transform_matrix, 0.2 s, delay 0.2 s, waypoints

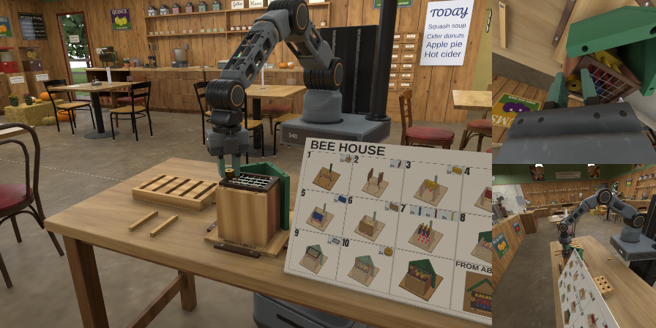R 611 23 172, 0 0 -100, -81 59 0, 25. Base. Camera 1210 562 468, -74 -59 -33, -62 78 -3
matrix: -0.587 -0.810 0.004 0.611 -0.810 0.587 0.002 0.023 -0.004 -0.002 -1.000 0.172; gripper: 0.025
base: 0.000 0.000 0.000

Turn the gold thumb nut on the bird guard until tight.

matrix: -0.940 -0.340 0.004 0.611 -0.340 0.940 -0.001 0.023 -0.003 -0.002 -1.000 0.171; gripper: 0.033
base: 0.000 0.000 -0.001
